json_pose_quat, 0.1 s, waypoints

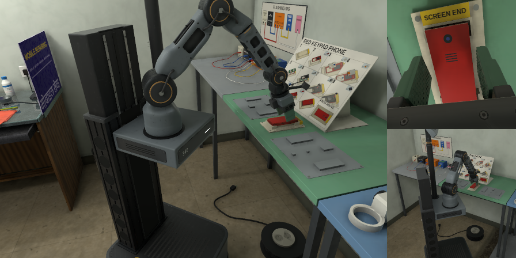R 432 350 49, 26 24 -94, 67 -74 0, 56. Base. Camera 617 -696 540, -46 75 -48, 87 50 -6
{"arm": {"position": [0.432, 0.350, 0.049], "rotation": [0.066, -0.917, -0.355, -0.167], "gripper": 0.056}, "base": [0.000, 0.000, 0.000]}

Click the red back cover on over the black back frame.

{"arm": {"position": [0.432, 0.348, 0.061], "gripper": 0.094}, "base": [0.001, 0.000, 0.000]}
